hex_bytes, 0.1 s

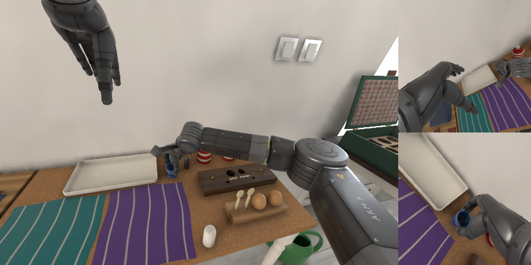R -76 439 461, 0 100 0, -56 0 83, 40, tips 15 18 124, 24 73 125, 6 74 125, -10 41 57, -22 41 52. L -165 94 309, 0 100 0, 32 0 -95, 96, tips 15 12 123, 21 -106 124, 4 -106 125, -13 -107 122, -28 -104 102. Base. Head -19 19. Camera 477, 3 51 86, 100 -7 0

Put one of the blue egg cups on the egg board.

8008007CD800800800BC4800800800800800800800800800800800800800800800800800800800800800000800800800800800800800800800800800800800800800800800800800800
